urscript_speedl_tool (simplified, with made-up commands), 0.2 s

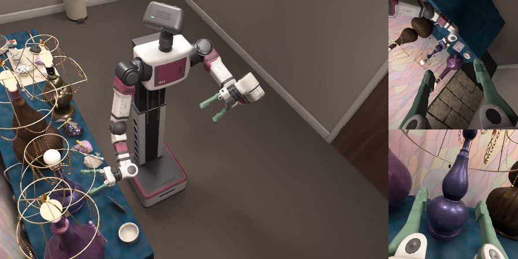R -330 1317 692, -87 -18 -46, -46 0 89, 100. L 192 1012 907, -70 65 -31, 70 71 -9, 83. Camera 1460, 10 78 62, 99 -12 0

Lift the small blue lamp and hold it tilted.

right: speedl(in_tool([-0.019, 0.010, 0.114, 0.00, 0.00, 0.00]), a=5)
right: rq_move(0)
left: speedl(in_tool([0.000, 0.000, 0.000, 0.00, 0.00, 0.00]), a=5)
left: rq_move(43)
